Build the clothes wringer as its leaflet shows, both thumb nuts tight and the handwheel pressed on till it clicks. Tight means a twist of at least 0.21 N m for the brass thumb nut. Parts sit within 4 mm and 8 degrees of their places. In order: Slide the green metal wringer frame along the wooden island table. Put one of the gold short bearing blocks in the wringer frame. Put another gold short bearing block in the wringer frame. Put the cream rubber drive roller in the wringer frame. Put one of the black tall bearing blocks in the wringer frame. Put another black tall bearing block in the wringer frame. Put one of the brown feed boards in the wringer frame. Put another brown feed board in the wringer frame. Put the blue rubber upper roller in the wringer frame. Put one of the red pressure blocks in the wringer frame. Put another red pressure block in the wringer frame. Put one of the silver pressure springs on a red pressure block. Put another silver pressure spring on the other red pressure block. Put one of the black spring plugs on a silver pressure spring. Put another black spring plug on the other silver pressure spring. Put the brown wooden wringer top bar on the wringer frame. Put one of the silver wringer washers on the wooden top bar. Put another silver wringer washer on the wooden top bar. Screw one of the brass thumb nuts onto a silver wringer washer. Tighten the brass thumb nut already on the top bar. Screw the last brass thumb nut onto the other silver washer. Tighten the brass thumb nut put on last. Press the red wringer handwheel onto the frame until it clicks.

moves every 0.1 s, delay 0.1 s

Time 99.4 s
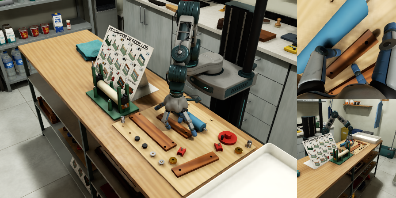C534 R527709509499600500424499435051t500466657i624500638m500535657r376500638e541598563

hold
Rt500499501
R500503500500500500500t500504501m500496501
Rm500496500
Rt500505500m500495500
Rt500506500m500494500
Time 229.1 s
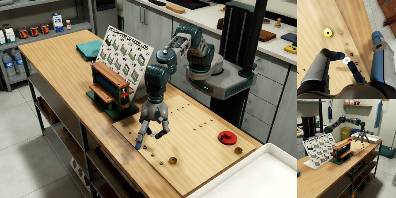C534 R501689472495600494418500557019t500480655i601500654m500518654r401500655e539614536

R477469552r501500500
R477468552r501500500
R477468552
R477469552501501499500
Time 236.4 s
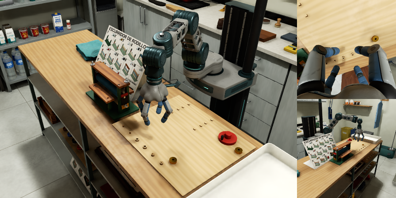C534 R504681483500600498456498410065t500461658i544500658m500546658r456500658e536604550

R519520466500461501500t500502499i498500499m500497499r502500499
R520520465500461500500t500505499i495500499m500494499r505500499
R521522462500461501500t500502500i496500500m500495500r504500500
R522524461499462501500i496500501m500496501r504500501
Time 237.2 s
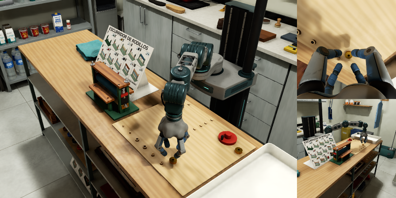C534 R521699453500600500552500415044t500469657i532500657m500532657r468500657e543631523

R501507497500500500500t500499500
R500503499
hold
hold
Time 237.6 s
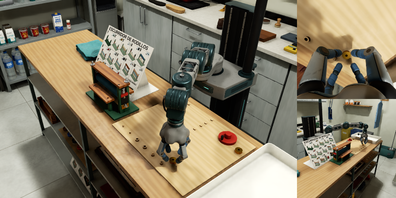C534 R522702452500600500553500415045t500468657i532500658m500532658r468500658e544637520

hold
hold
R500509501
R500517502500499500500
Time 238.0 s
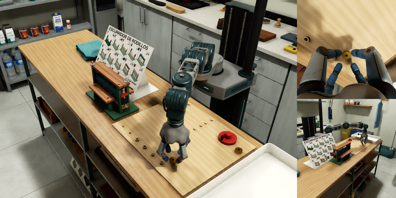C534 R522702452500600500553500415045t500468657i532500658m500532658r468500658e544636521

R500518501
R500513500
hold
R500502500
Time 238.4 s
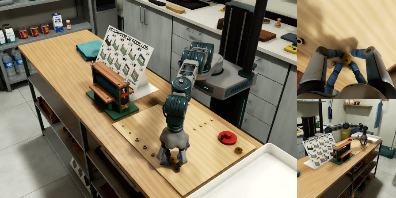C534 R522709452500600500554500416045t500468657i532500658m500532658r468500658e544637521

hold
hold
Rt500511500i489500500m500489500r511500500
Rt500502499i495500498m500495498r505500498
Rt500506498i489500496m500489496r511500496
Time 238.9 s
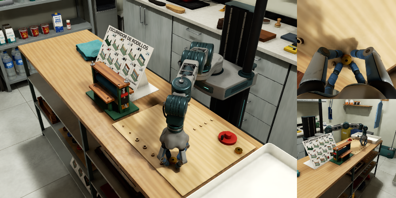C534 R522709452500600500554500416035t500474657i527500658m500527658r473500658e544637521

Rt500509496i485500493m500484493r516500493
Rt500511497i485500495
hold
R500499500m500488495
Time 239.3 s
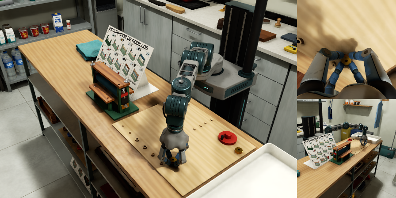C534 R522709452500600500554500416025t500477656i522500656m500521655r478500655e544637521

Rt500507497i487500494
hold
hold
R498485502499500501500
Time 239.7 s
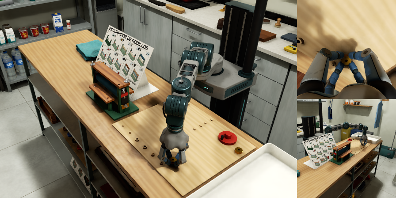C534 R522709452500600500554500416025t500477656i522500656m500521656r478500656e544637521

R495471507498500501500
R486461520499497500500
R476458533500492500500
R470457540500488501500
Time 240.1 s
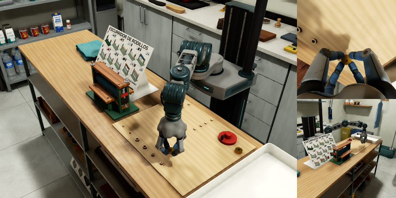C534 R518697458499600498557499418025t500477656i522500656m500521656r478500656e542628525

R468457544499485501500
R468458545499483501500
R468458545498483502500
R468458545498484503500
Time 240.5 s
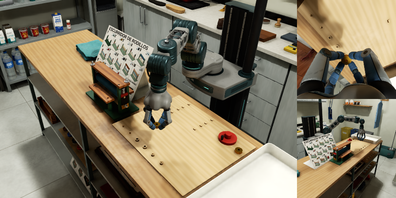C534 R504679476498600495574499432025t500477656i522500656m500521656r478500656e535612542

R467460546498484504500
R465466548499486504500e491482542
R464472550499487504500e491485541
R462479552500487504500e492488539
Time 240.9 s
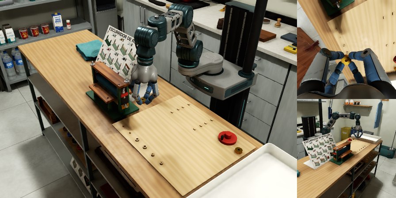C534 R490663495493599491587501450025t500477656i522500656m500521656r478500656e532601561

R461486553501488504500e491491535
R460492554502488503500
R459496555503488503500
R459499555503488503500
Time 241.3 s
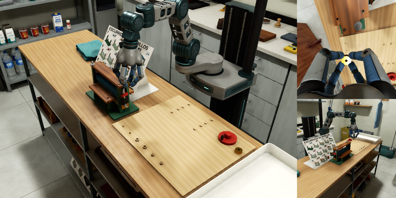C534 R473658518490599490594507467025t500477656i522500656m500521656r478500656e527597577

R460500554504488502500
R460500554504488502500
R460500554503489502500
R460500555503490502500
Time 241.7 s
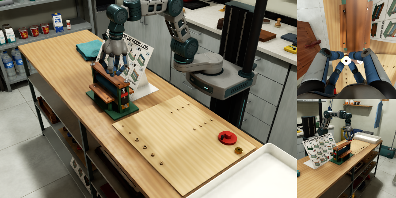C534 R455658541488599493598511485025t500477656i522500656m500521656r478500656e522596587

R459500555503490501500
R459500554503492501500
R461500552502495501500
R470500541502498500500
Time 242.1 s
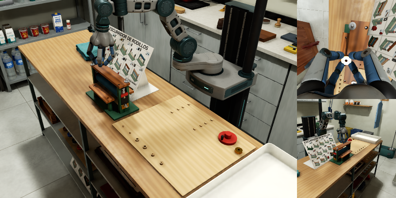C534 R438658565488599495599512499025t500477656i522500656m500521656r478500656e513599596

R480500529502500498500
R484500519502501497500
R484500518501501496500e479517492
R486503517502501494500e473524492
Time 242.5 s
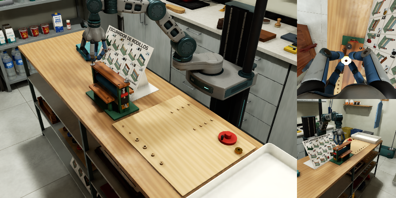C534 R428658577491600498600509499025t500477656i522500656m500521656r478500656e504604598

R489507514502502492500e469532496
R495509509502502494500e479524500
R498508504
R501505500
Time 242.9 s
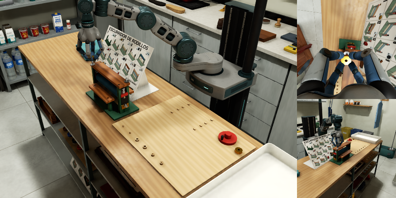C534 R425661582500600500600500497025t500477656i522500656m500521656r478500656e493615597

hold
hold
hold
R500500500
R500500500
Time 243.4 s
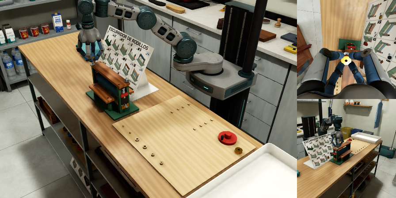C534 R425661582500600500600500497025t500477656i522500656m500521656r478500656e493615597

hold
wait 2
R501501500
R501503500
R501504500
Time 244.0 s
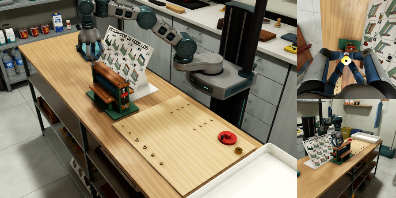C534 R425662582500600500600500497025t500477656i522500656m500521656r478500656e493615597

R500505500
R500505500
R500506500
R500505500
